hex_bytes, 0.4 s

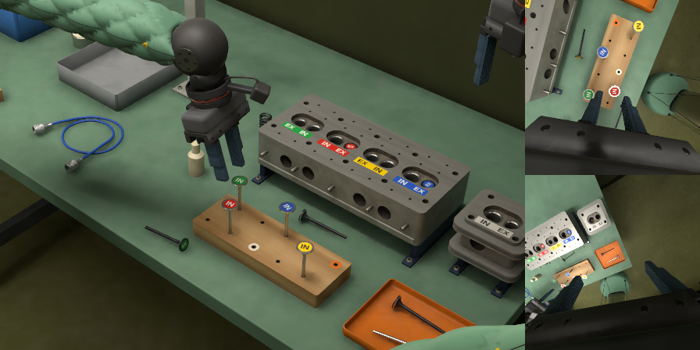R 336 614 926, 0 100 0, 62 0 -78, 110. L -38 872 1100, 22 97 -13, -54 1 -84, 35. Camera 1040, 1 63 78, 100 -2 0

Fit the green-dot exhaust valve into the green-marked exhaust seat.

80880080480080080000056BA33B0B7D84D68A0AF6
